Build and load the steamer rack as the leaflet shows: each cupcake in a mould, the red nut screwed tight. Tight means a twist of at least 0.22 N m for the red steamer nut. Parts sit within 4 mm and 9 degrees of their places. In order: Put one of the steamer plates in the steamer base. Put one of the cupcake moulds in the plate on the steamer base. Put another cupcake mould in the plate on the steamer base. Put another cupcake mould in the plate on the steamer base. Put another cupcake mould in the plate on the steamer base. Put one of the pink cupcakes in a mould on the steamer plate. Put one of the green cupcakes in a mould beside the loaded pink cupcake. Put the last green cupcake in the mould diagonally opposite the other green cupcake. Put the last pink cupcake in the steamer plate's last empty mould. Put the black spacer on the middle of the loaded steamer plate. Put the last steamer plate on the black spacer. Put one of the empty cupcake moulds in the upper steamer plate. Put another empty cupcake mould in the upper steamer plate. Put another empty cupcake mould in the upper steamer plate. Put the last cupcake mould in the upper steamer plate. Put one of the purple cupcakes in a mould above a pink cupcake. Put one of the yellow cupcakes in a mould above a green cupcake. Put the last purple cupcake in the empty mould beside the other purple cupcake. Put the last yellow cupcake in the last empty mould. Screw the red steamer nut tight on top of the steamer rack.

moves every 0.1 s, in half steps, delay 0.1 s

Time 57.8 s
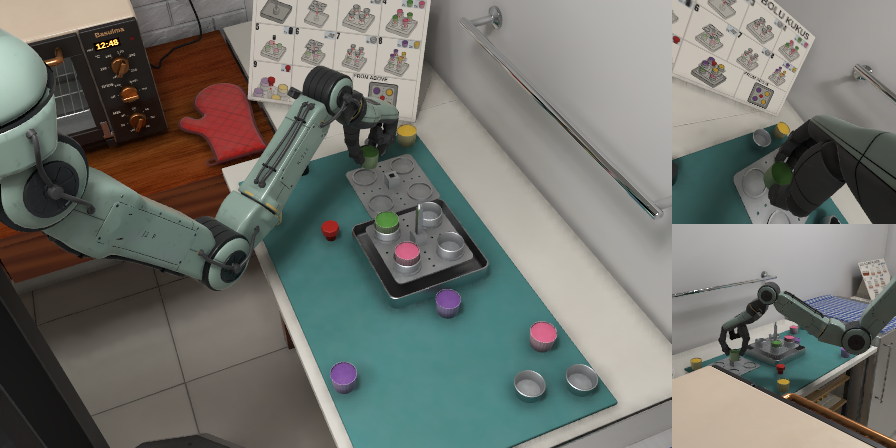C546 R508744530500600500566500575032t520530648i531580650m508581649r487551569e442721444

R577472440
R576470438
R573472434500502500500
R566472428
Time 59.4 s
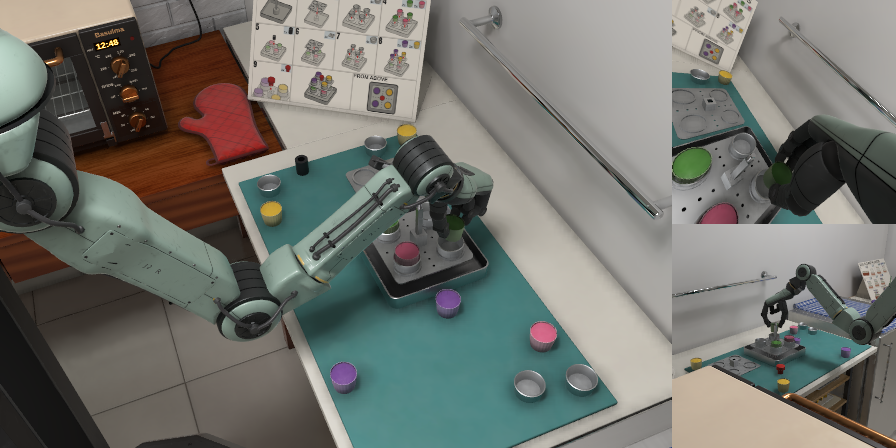C546 R540738474500600500566500575030t519530648i531579650m508580650r487551567e454723421

Rt500505499
Rt501507499
Rt501508498i499496499m500497499r500500499
R500510500
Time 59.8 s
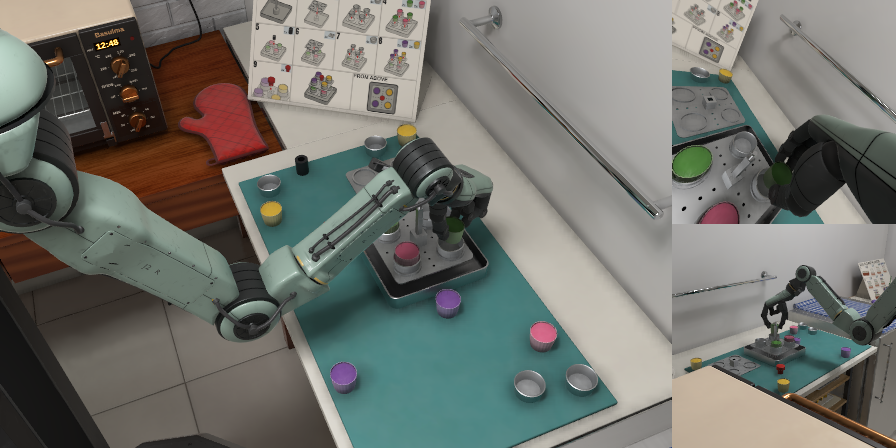C546 R540739474500600500566500575031t519530648i531579650m508580650r487551569e454723421

R500522500t501509498i499495499
R500528500m500496499
R500528500
R500520500
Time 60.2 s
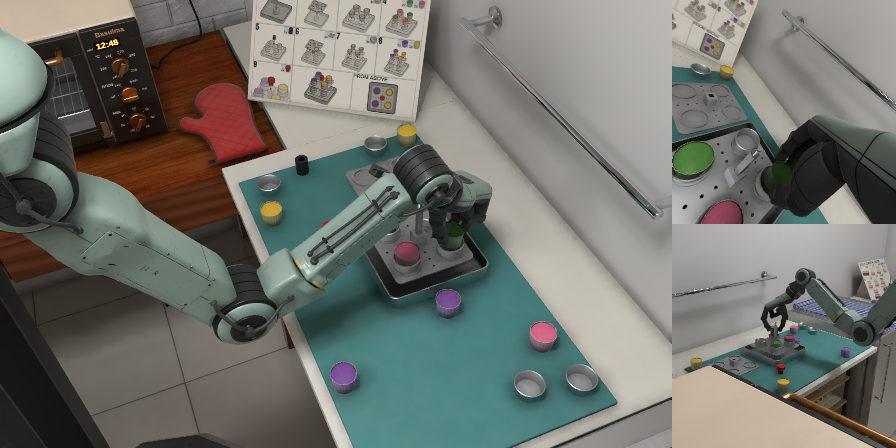C546 R540743474500600500566500575030t519531648i531579650m508580650r487551568e452724420

R499514498t500506499i500496499m500497499
R499508498t500502500i500499500m500499500
R500504500t500499500i500501500m500501500
R500502500
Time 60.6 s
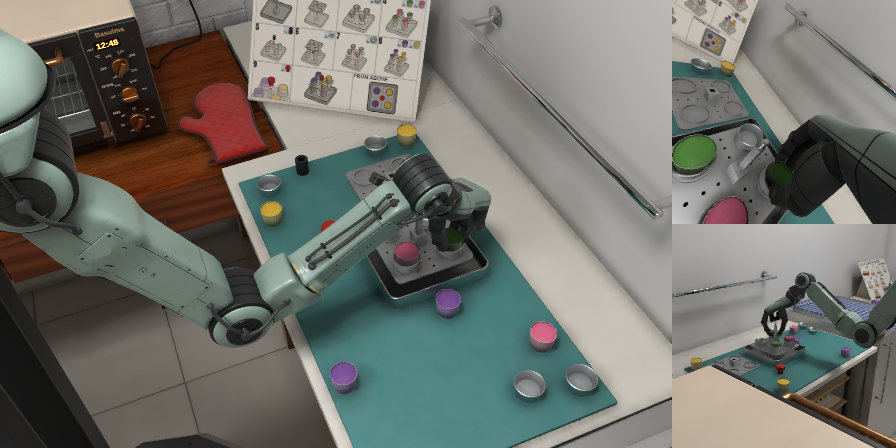C546 R540746474500600500566500575030t519530648i531579650m508579650r487551568e451725420

Rt500499500i500501500m500502500
R500498500i500501500m500502500
R500494500t500497500i500504500m500504500
R500486500t500493500i500510500m500509500r500499503
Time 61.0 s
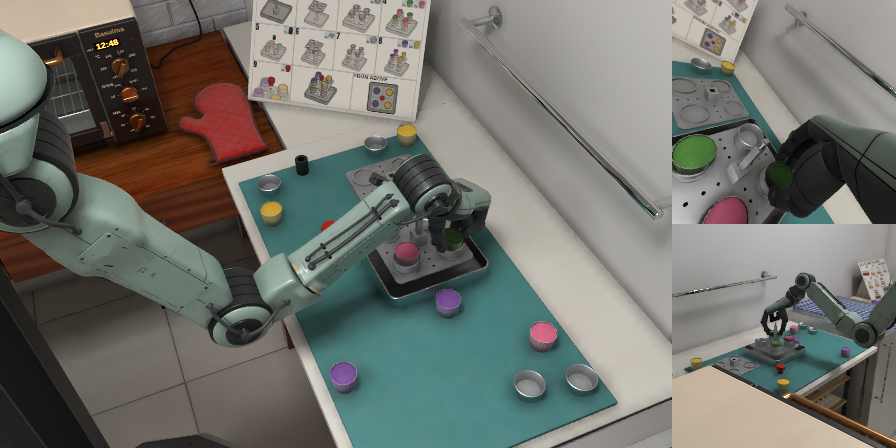C546 R540746474500600500566500575034t519528648i531581650m508581650r487551568e451725420

R502478499500502500500t500490500i500511500m500511500r500499506
R510466487500504500500r500499506
R522460473500506500500t501500500i499500500m500500501r500499507
R539472449500510500500t500501500i500499500m500499500r500499506
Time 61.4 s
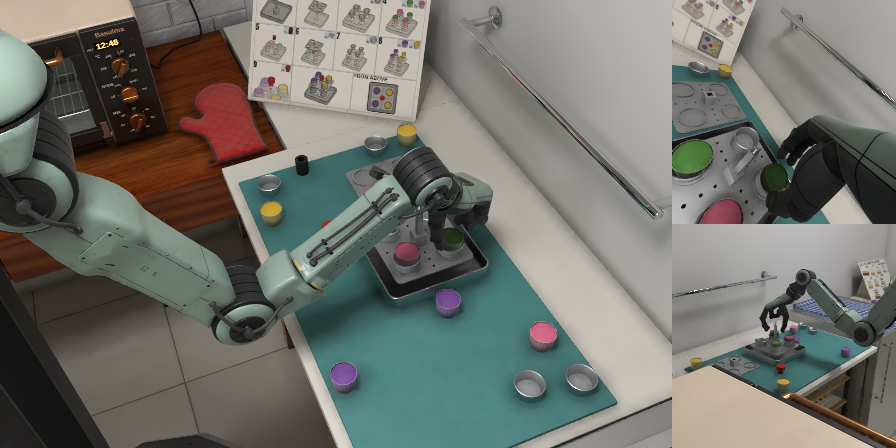C546 R542740472500600500568500573055t519519648i531592650m508593650r487550574e454723420

R554492430500514500500t500502500r500499505
R561506422500516500500
R561514419500518500500r500499501
R561518419500518500500
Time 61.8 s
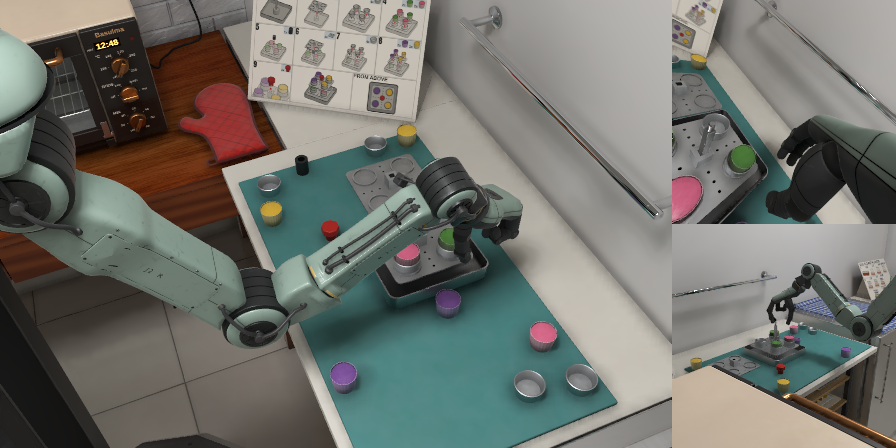C546 R554739456500600500576500565051t519521648i531591650m508591650r487549580e460720414

R561518422499516498500
R560520423499516498500
R558522425499516498500
R549522436499514498500
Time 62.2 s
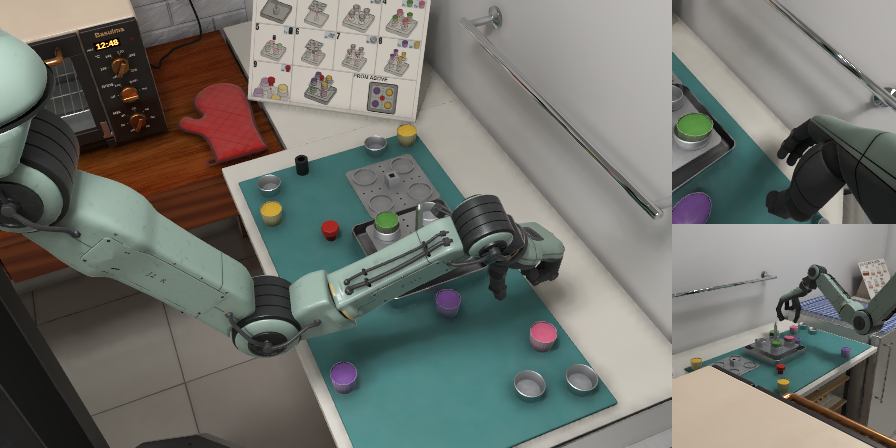C546 R567743439499600500583500555051t519521648i531591650m508591650r487548580e466717408

R538522451499512498500
R524520469499508498500
R512518483
R505510494
